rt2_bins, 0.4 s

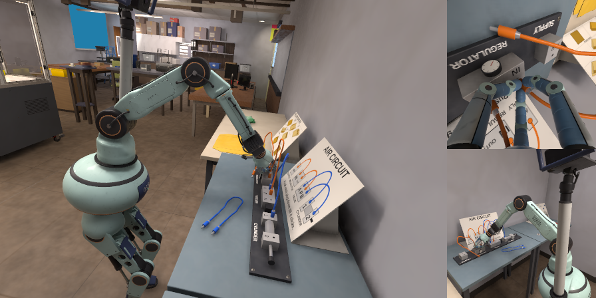R 657 94 73, 52 46 -72, 59 41 69, 7, tips 0 -8 144, 12 3 145, -12 5 146. Base. Camera 351 -835 572, 7 91 -41, 99 -3 10

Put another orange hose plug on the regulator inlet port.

0 129 129 137 104 142 119 216 128 124 129 134 132 130 123 131 130 128 128 128
